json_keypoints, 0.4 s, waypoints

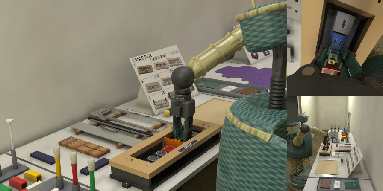R 485 -40 62, 0 -1 -100, -96 -27 1, 28. Base. Camera -620 964 698, 77 -57 -30, -60 -80 -2
{"arm": {"points": [485.6, -39.6, 182.2, 508.1, -33.7, 62.1, 462.0, -46.9, 62.4]}, "base": [0.0, 0.0, 0.000]}

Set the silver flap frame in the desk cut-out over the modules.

{"arm": {"points": [488.0, -40.2, 206.1, 510.3, -34.0, 85.9, 464.4, -47.6, 86.3]}, "base": [0.1, 0.0, 0.000]}
